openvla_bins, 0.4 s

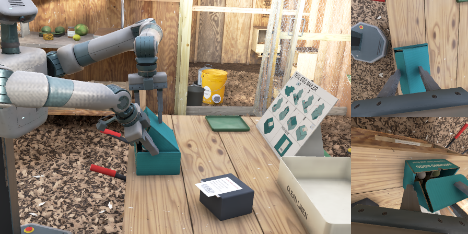R -70 110 1367, 39 63 68, -11 -70 71, 0. L -90 11 1472, 3 94 34, 99 -7 11, 62. Base. Camera 1510, 5 -94 -33

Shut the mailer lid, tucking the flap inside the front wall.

128 128 128 128 128 128 1 125 138 131 134 141 91 111 128 128 128
